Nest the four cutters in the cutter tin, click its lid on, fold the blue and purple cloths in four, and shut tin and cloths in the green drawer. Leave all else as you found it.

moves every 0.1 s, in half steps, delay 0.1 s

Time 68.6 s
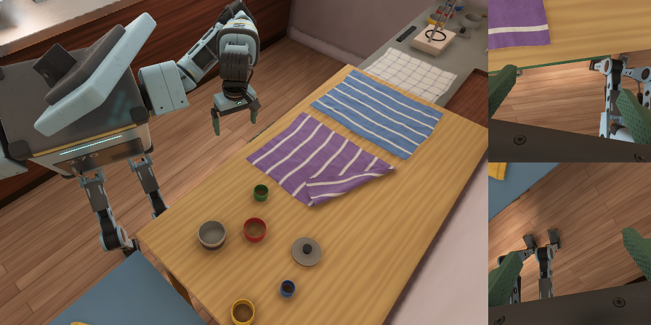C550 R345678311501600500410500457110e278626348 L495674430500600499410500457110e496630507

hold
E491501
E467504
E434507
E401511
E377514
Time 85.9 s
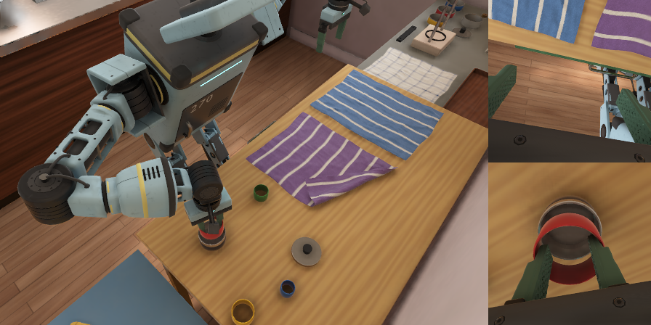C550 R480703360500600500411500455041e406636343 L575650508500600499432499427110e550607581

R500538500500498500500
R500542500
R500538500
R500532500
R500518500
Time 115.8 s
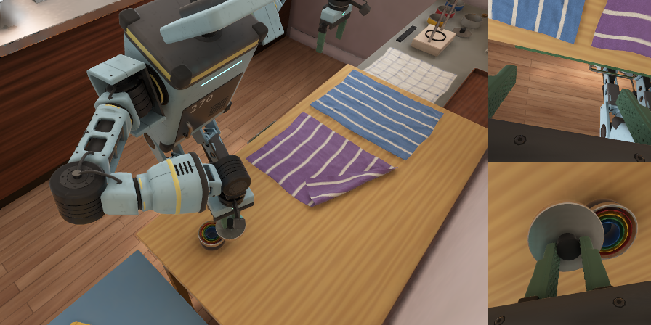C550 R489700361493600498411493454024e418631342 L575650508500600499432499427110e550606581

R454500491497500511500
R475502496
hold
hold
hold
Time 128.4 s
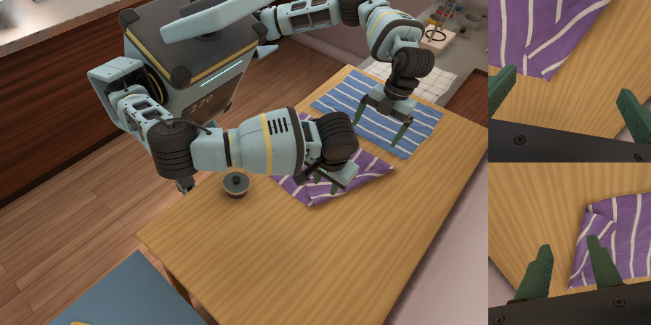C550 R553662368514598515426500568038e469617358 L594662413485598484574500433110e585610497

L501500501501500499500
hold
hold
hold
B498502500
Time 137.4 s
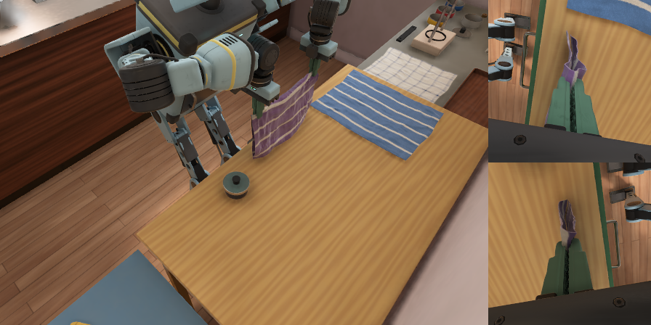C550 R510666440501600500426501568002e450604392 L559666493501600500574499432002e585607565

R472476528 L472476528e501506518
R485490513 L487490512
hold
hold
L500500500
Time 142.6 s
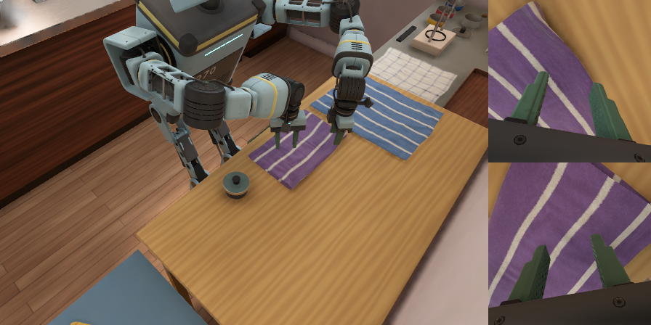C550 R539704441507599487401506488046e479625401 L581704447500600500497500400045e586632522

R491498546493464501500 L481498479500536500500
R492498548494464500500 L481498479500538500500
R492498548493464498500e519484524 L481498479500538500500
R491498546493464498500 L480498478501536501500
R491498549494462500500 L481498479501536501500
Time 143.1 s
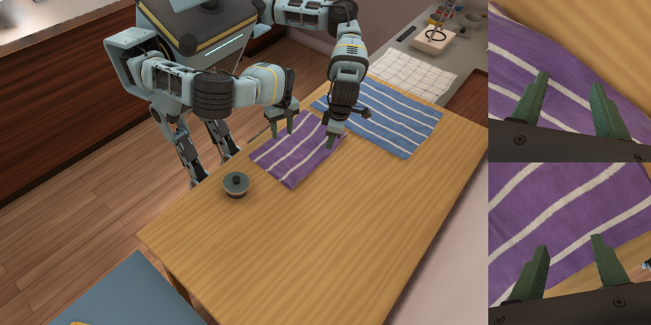C550 R536704453513598483411504455046e484622407 L575704441500600500463500407045e584633516

R489498550494462500500 L480500478500536500500e488498478
R491496549494464500500 L480498478499536501500e488498478
R492496548494468500500 L481498479500534500500e488500481
R494496538494474500500 L485498484500526500500
R495500527496482501500 L489500488501518501500
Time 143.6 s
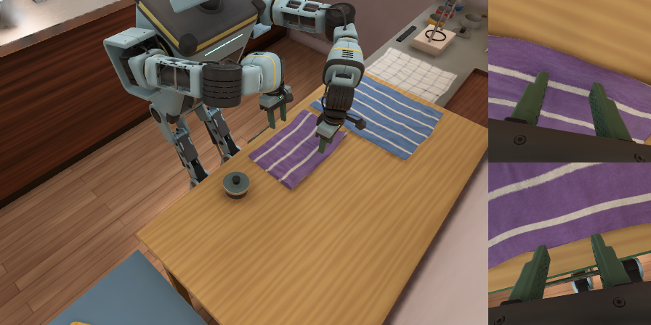C550 R534703466519597482429501429046e489620413 L570704436500600500436500423045e580633511

R497500514499490501500
L499500499500502500500
hold
hold
R506516497 L501514499
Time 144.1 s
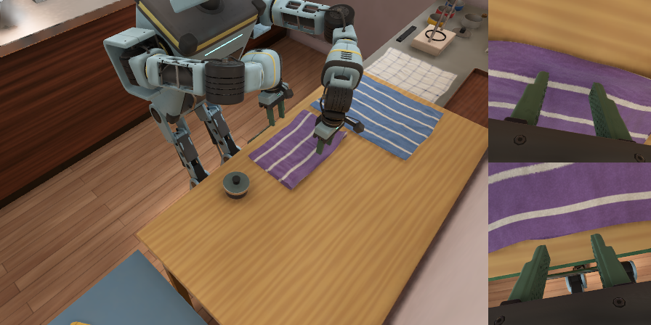C550 R534703468519597483433500426046e490620415 L569703435500600501433500426045e580633510

R512532495 L501532499
R515546492 L501548499
R515550492 L501550499
R510544496 L501544499
R506532497 L500532500
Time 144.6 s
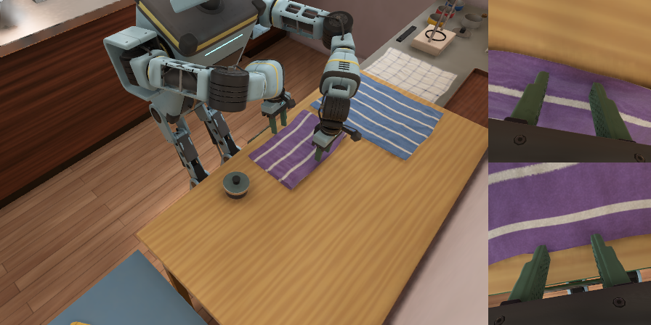C550 R537714466519597482433500426046e493628415 L570715435500600501433500426045e579640509

R501526499 L500524500
R500522500 L500520500
R500512500 L500512500
R500504500501500499493 L501506501500502500494
hold
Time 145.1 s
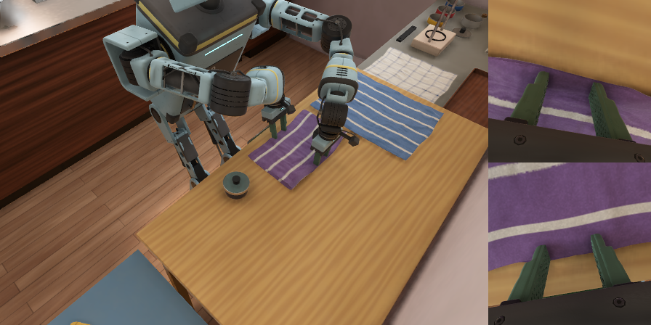C550 R537718466519597483433500426045e493630415 L570718435500600500432500426045e579642508

R500504500500500500490 L501506501500500500490
R500504500500502500500
R501504501500502500492 L503506503501500499493
hold
R501504499501500499494 L501504501501502499494
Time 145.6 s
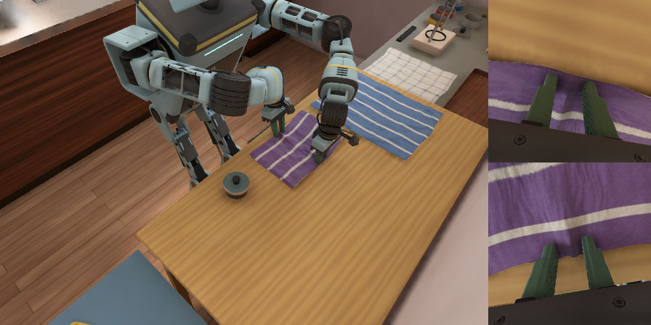C550 R537718466519597482432500427028e493631416 L570718434500600499432499426028e579642509

hold
R501504499500502500495 L503504503501502499494
hold
R500502500500500500493 L501504501503500500494
hold
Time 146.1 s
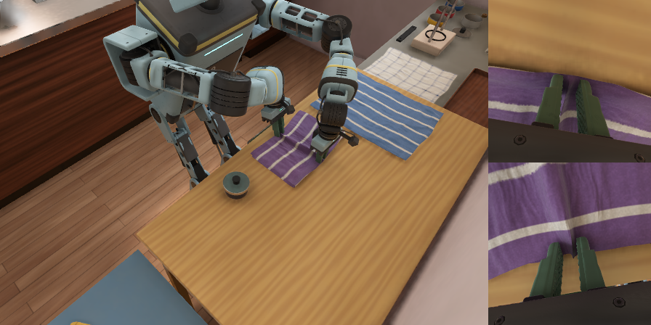C550 R537718466519596482431500427010e493631416 L570718435500600500431500427011e579642508

R501502499500502500497 L501504501500500500496
L501504501500502500500
R500502500501500501495
hold
hold
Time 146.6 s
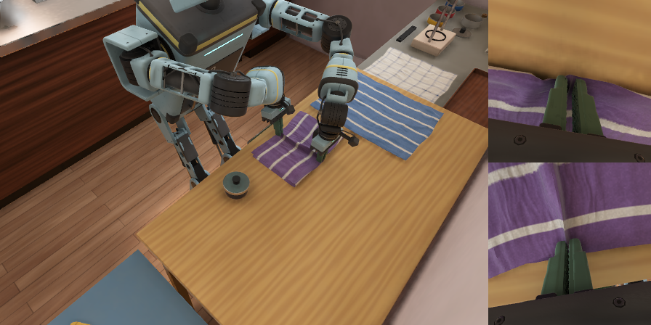C550 R537718466519597483431500427002e493631415 L570718434500600500431500428008e579642508

R500502500500502500500
hold
hold
R503492497500496500500
R507486493500494500500
R516488488
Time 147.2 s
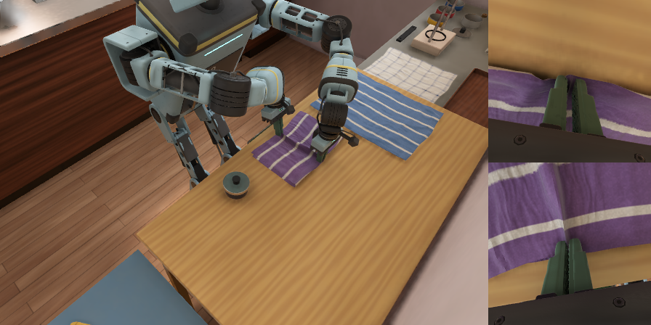C550 R537717466519597483432500427002e493630415 L570718434500600500431500428008e579642508

R518496484
R512500489
R506502495
hold
hold
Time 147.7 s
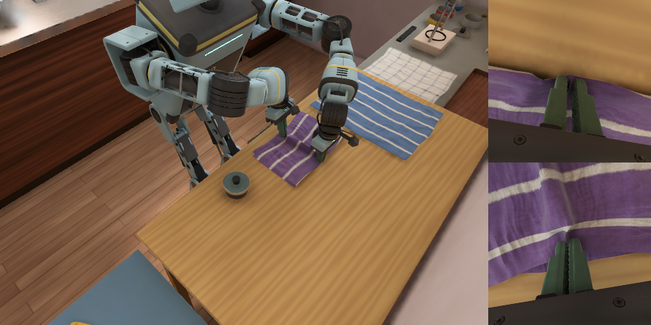C550 R540716463519597483432500426002e492630414 L570718434500600500431500428008e579642508

R503506497
R504512496
R503510497
R501504499500500500538
hold
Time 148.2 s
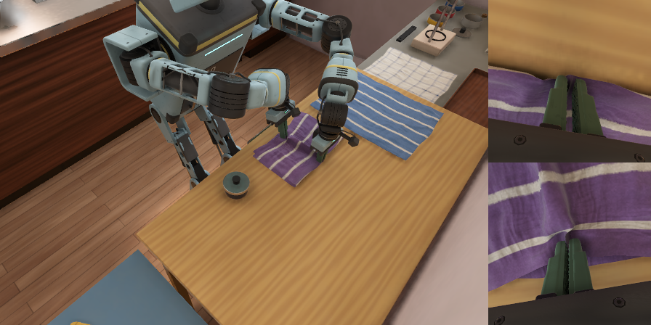C550 R541718463519597483432500426005e492631414 L570718434500600500431500428008e579642508

hold
hold
hold
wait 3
R500500500500500500506
R497492503
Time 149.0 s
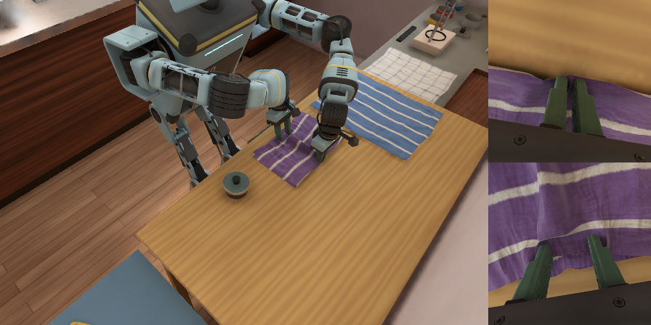C550 R541718463519597483432500426040e492631414 L570718434500600500431500428008e579642508

R496484504
R494482505e500480506
R496484504e500480506
Re500490503
R499498501 L501502501
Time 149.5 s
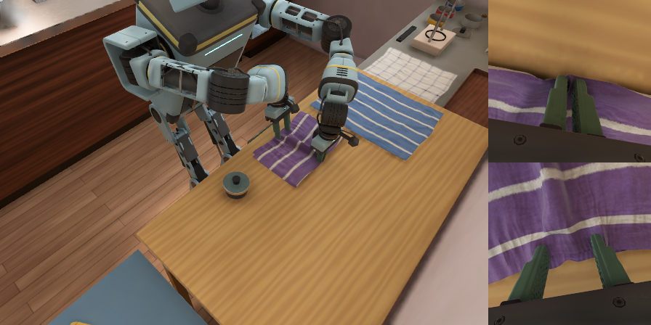C550 R540714464519597483432500426046e492627415 L570718434500600500431500428008e579642508

hold
hold
R495508507
R491518514
R492524512
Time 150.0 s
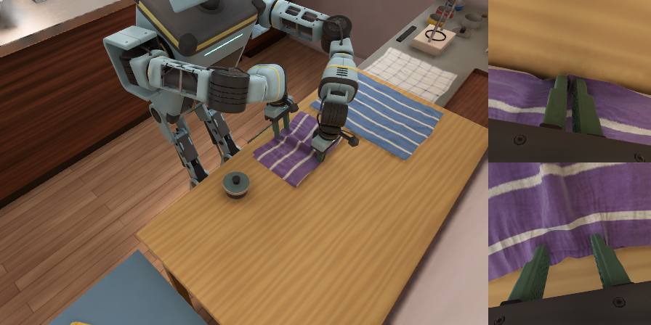C550 R539716465519597483432500426046e493628415 L570718435500600500431500428008e579642508

R497522506
R500514500
R500504500500500500493
hold
R500504500500500500493
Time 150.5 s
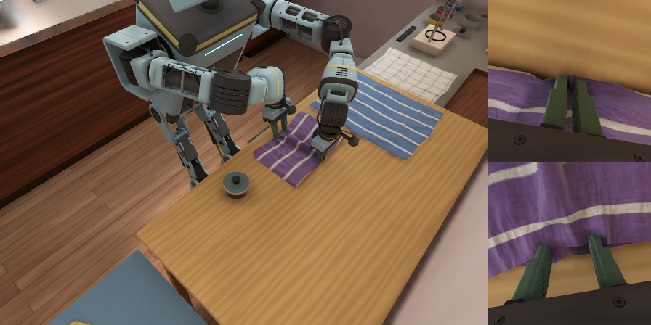C550 R538718466520597483432500426039e494630416 L570718435500600500431500428008e579642508

hold
R500504497500500500494
hold
R501504499500502500494
hold
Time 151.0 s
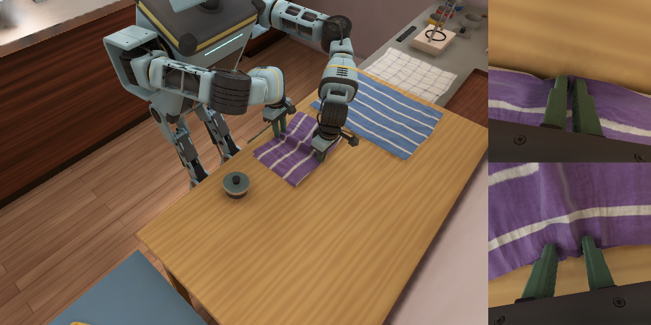C550 R538718466520596483432501427022e494630416 L570718435500600500431500428008e579642509

R500504500501502501494
hold
R500504500500500500494
hold
R499502499500500500495
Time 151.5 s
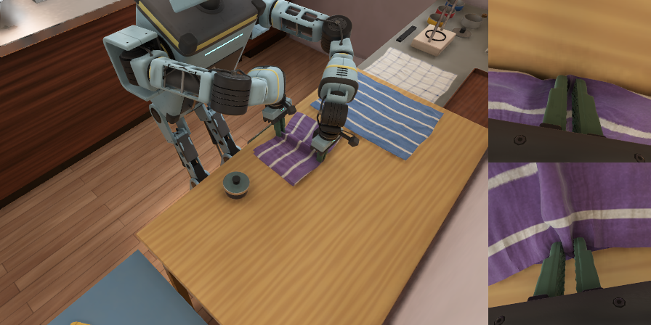C550 R538718466519597483431501427012e494630416 L570718435500600500431500428008e579642508

hold
R500502500500502500495
R500502500500502500495
hold
hold
R499486499500498500500 L500488500500498500500
